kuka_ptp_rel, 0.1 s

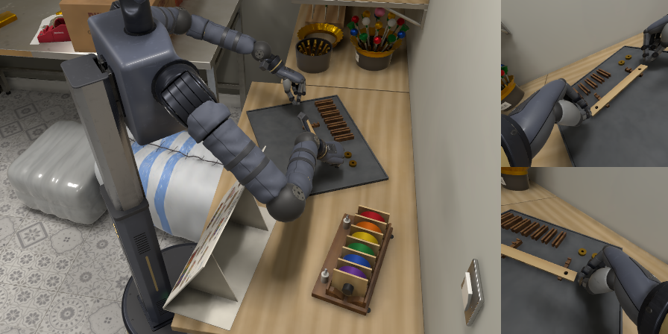R joints 28 47 -60 102 14 -46 90, 527 -177 44, 12 40 -91, 96 -28 0, 0, tips 15 40 124, 18 51 126, 7 44 68, -10 41 61, -22 40 55. L joints 57 39 -83 83 80 -26 4, 582 90 88, -5 -32 -95, -81 57 -15, 0, tips 15 -40 124, 17 -51 126, 7 -43 69, -10 -41 61, -21 -40 55. Torso joints 845. Base. Camera -237 -1119 1170, 33 64 -69, 87 -49 -4

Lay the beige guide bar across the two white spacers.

L: PTP_REL {A1 -0.44, A2 -0.80, A3 0.72, A4 -1.56, A5 -1.99, A6 -0.48, A7 5.94}
L: SET_thumb({thumb_x -0.8, thumb_y 1.2, thumb_z -0.3})
L: SET_little({little_x -0.4, little_y 0.2, little_z -1.2})
